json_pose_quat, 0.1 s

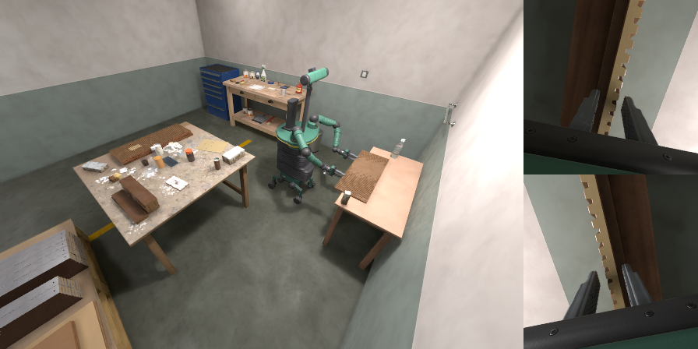R 676 -204 781, 100 -1 -4, -4 0 -100, 35. L 676 199 779, 100 -1 -4, 4 0 100, 35. Base. Camera 941 -1883 2123, -47 58 -67, 77 63 0
{"right": {"position": [0.676, -0.204, 0.781], "rotation": [0.486, -0.509, 0.513, -0.492], "gripper": 0.035}, "left": {"position": [0.676, 0.199, 0.779], "rotation": [0.492, 0.510, 0.510, 0.487], "gripper": 0.035}, "base": [0.000, 0.000, 0.000]}

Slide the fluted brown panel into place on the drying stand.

{"right": {"position": [0.650, -0.204, 0.785], "rotation": [0.487, -0.508, 0.512, -0.493]}, "left": {"position": [0.651, 0.199, 0.784], "rotation": [0.493, 0.510, 0.509, 0.488]}}
